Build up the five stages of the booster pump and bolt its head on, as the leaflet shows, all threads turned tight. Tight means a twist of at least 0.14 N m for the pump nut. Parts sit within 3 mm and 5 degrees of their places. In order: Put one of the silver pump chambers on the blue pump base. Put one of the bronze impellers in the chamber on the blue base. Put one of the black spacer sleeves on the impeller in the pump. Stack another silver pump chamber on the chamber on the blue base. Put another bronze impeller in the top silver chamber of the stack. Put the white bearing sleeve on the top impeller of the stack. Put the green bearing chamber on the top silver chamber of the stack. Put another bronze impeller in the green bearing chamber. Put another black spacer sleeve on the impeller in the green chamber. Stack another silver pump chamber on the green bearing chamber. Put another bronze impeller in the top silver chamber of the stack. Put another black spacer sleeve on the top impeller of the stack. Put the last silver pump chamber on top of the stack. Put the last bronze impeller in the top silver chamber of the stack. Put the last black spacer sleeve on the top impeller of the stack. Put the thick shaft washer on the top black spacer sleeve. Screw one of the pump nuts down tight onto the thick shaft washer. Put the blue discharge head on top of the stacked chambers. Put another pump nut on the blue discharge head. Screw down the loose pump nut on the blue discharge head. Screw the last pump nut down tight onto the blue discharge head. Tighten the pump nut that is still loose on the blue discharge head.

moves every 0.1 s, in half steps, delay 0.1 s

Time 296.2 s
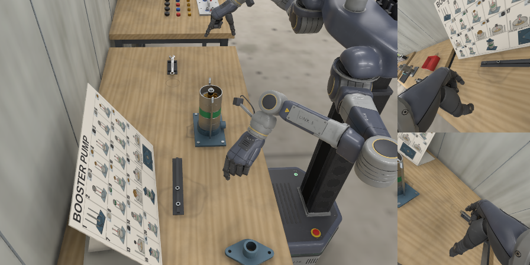C545 R528677577500600500401500485072t515488623i515605624m506543574r490540566l479539560e606660629 L535702411500600501568499573036t515488624i515418626m506456574r490460566l479461559e610646375

L520532414498464499500e536516499
L520532414499464502500e532514502
L520532414499464502500e528512502
L522532413500464500500
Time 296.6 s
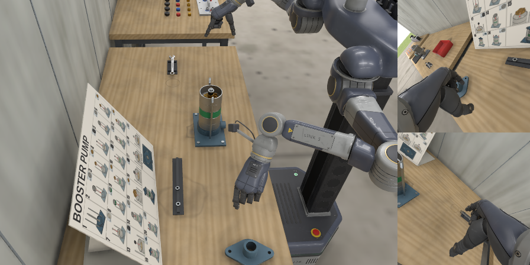C545 R528677577500600500401500485072t515488623i515605624m506543574r490540566l479539560e606660629 L539709392500600501546499589036t515488624i515418626m506456574r490460566l479461559e619650375

L520530414498464499500
L518530418498466499500e508516502
L516524432500472500500e504510502
L514518451500480500500e502506501
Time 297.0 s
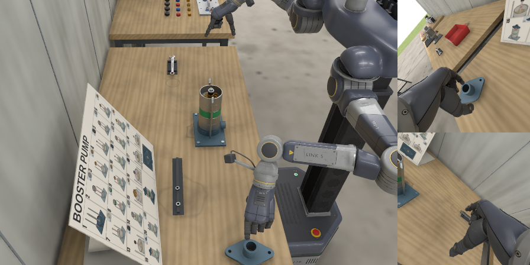C545 R528677577500600500401500485072t515488623i515605624m506543574r490540566l479539560e606660629 L543716373500600501521499598036t515489624i515418626m506456574r490460566l479461559e623654376

L509510476497490501500e502506501
hold
L502498501500500500500
hold
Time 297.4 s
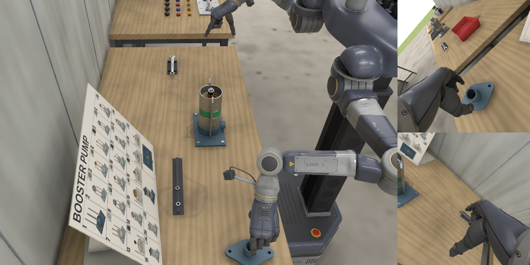C545 R528677577500600500401500485072t515488623i515605624m506543574r490540566l479539560e606660629 L544719366500600500511500599036t515489624i515418626m506456574r490460566l479461559e624655376

hold
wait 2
L501498503
hold
L499498502
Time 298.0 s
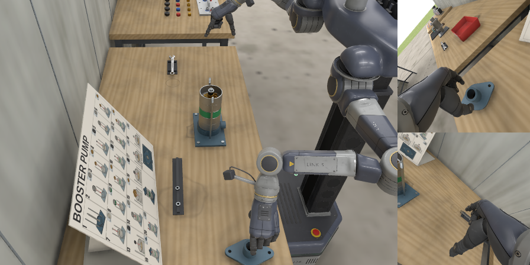C545 R528677577500600500401500485072t515488623i515605624m506543574r490540566l479539560e606660629 L544719366500600500511500599036t515489624i515418626m506456574r490460566l479461559e624655376

hold
hold
hold
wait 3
L503516497
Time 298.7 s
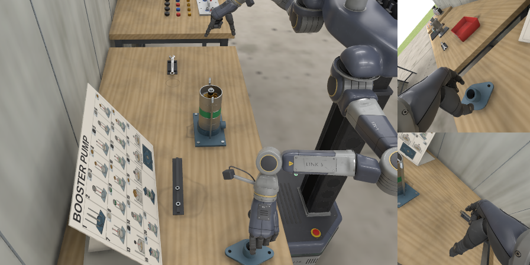C545 R528677577500600500401500485072t515488623i515605624m506543574r490540566l479539560e606660629 L544719366500600500511500599036t515489624i515418626m506456574r490460566l479461559e623655376

L503532495
L502534496
L501528498t500494500i500504500
L502526501
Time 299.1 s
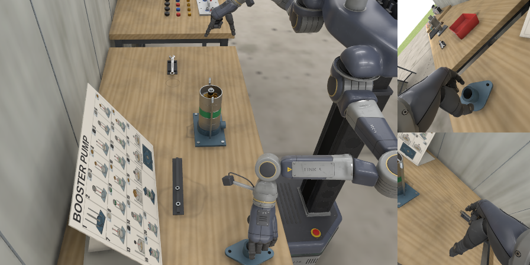C545 R528677577500600500401500485072t515488623i515605624m506543574r490540566l479539560e606660629 L544725365500600501511499599036t515488624i515418626m506456574r490460566l479461559e623658376

L502524501t500494500i500505500e496508500
L502514501t500496500i500505500
Lt500496500i500506500
Li500506500
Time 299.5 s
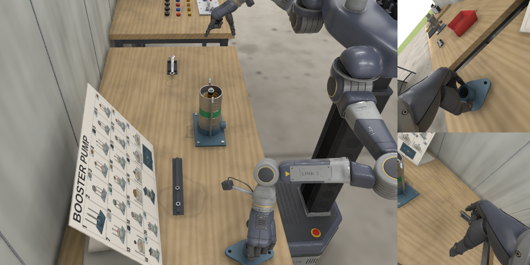C545 R528677577500600500401500485072t515488623i515605624m506543574r490540566l479539560e606660629 L544729365500600500511499599027t516482625i515424626m506456574r490460566l479461559e623660377

Lt499496500i500506500
L502500501t500495499i501507499
Lt501482496i502519495m500500498r500500498l500500498
Lt502470491i504530490m500500497r500500497l501500497
Lt503467489i505533488m500500497
L501484503t503465488i505534487m500500497r500500497l501499497
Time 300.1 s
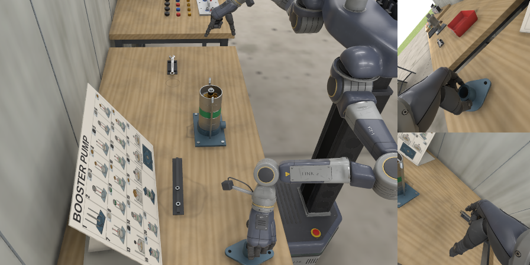C545 R528677577500600500401500485072t515488623i515605624m506543574r490540566l479539560e606660629 L544729365500600500511500599021t515479624i515429625m507456572r490460564l479461557e623660377

L498456508m500500497r500500497
L491436524499506502500t507467489i493534486m500500497l500500498
L482426553497518501500t511467488i498534486m500500497r500500497l500500498e485464495
L475434579500526500500e474464495
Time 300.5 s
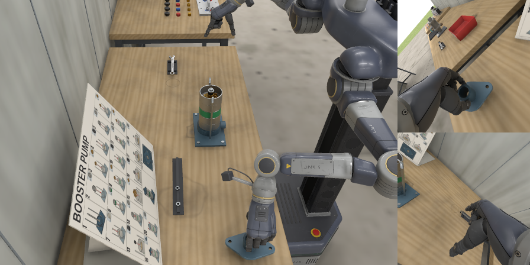C545 R528677577500600500401500485072t515488623i515605624m506543574r490540566l479539560e606660629 L543722368500600501513499599020t511478624i519429626m507456568r490460561l479460555e623657376

L472444589500528500500t509465488i502533487m500500497r500499497l500499498e467472496
L471452590500530500500e461482498
L470454590500530500500t502466488m500500497r500499498l500499498e454482499
L471454588502528501500e446482503
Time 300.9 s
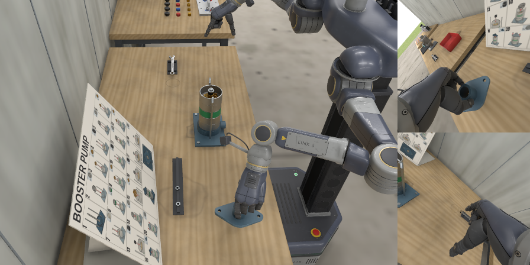C545 R528677577500600500401500485072t515488623i515605624m506543574r490540566l479539560e606660629 L536709388500600500536500593021t521478625i515429625m507456565r490459558l479459552e616651375

L472454589500528500500e440482505
L471454590500530500500t499466488m500499499r499499499l500499499e438482506
L470454590502530501500e437478513
L471454588502528501500e436476515
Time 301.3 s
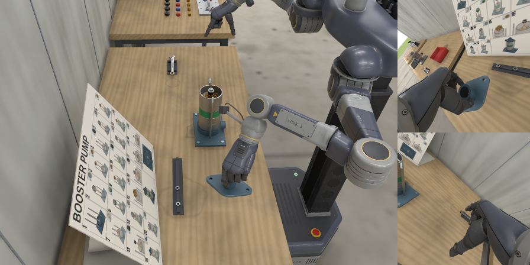C545 R528677577500600500401500485072t515488623i515605624m506543574r490540566l479539560e606660629 L529700408501600500556500583021t520478625i515429625m507455563r490459557l478458551e603648376

L472454589500528500500t499466488r500498499e433482517
L471454590500528500500e427480526
L470454590501528503500e432476528
L472454589502528501500e435480532
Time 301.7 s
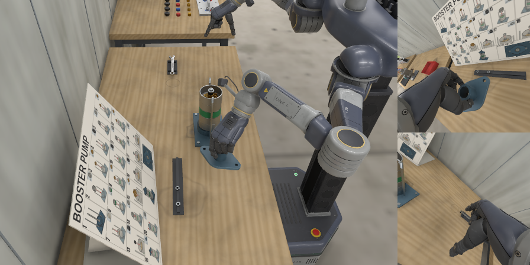C545 R528677577500600500401500485072t515488623i515605624m506543574r490540566l479539560e606660629 L522692428501600500573500569021t519478625i515429625m507455563r490457556l478458551e588643380

L472454589500528500500e435476536
L471454588500530500500e437476541
L471454588502530501500t499466488e442478544
L472454589502528501500e446476546
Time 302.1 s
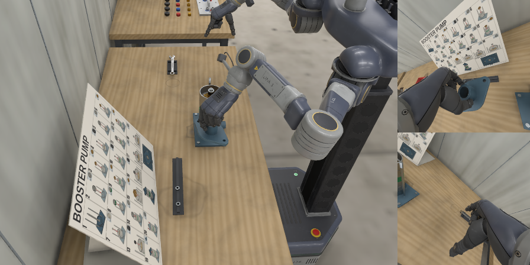C545 R528677577500600500401500485072t515488623i515605624m506543574r490540566l479539560e606660629 L515683447501600500586499551021t518478624i515429625m507455563r490457556l478458551e574638389

L476454590502528501500e446480550
L484460592499530502500e450484552
L494468594499530502500e453486553
L506474597502530501500e458490553
